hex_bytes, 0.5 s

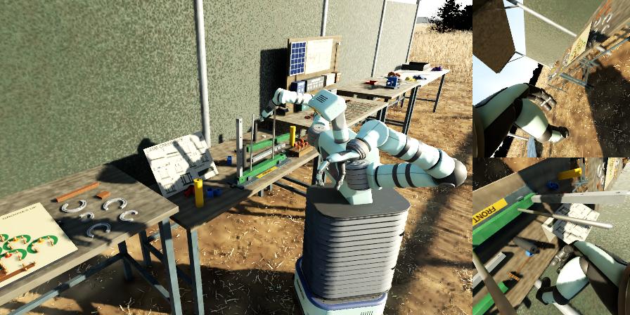R 172 533 1765, -5 69 72, -85 34 -39, 15, tips 14 20 90, 14 59 92, 6 36 62. L 259 419 733, -26 88 -39, 92 35 18, 42, tips 13 -12 105, 20 -66 105, 5 -67 105. Base. Camera 883, -1 41 91, 100 2 0

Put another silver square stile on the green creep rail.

7FE802805800800800D178008008008008008008008008008017FE8018008008007B78008008008008008008008008007EE7C87F2
